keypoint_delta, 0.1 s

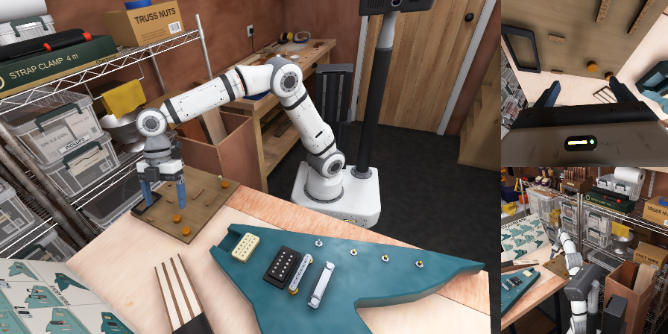R -303 481 496, -7 93 -35, 98 -1 -22, 95. Base. Camera 561, -8 61 79, 99 13 0

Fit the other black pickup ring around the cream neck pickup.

R461511536485493513472495473
